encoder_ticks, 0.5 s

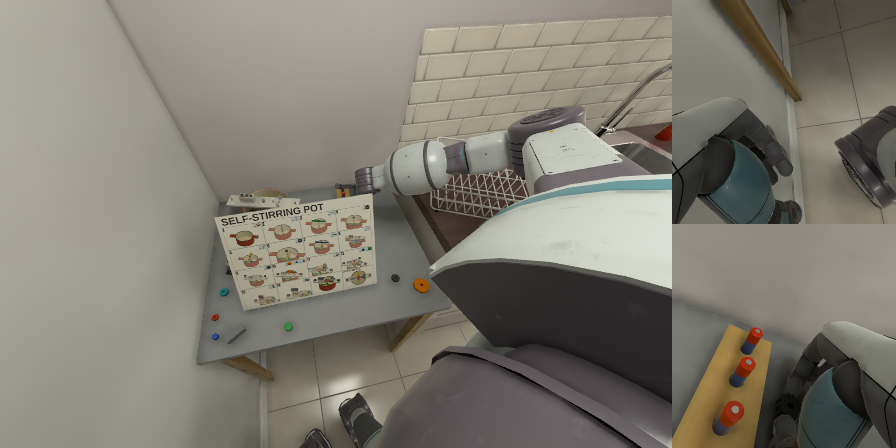R joints 71 68 -99 94 28 -56 104, 631 -551 799, 3 -1 -100, 71 -70 3, 10, tips 24 36 133, 26 78 135, 9 55 92. L joints -37 18 -9 114 2 -55 19, 79 221 561, -45 -1 -89, -89 0 45, 30, tips 21 -33 153, 30 -83 154, 6 -83 155. Torso joints 559. Base. Head -36 51. Camera 103 -44 1533, 51 -37 -78, -59 -81 0
2861,2821,922,3117,2368,1416,3226,10,24,36,133,26,78,135,9,55,92,1624,2250,1943,3342,2075,1421,2264,30,21,-33,153,30,-83,154,6,-83,155,559,0,0,2048,1638,2629

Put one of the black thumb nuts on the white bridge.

2891,2829,903,3136,2375,1405,3227,0,25,42,130,27,71,133,9,54,85,1625,2250,1943,3344,2075,1421,2264,30,21,-33,153,30,-84,155,6,-83,155,557,0,0,2048,1639,2629
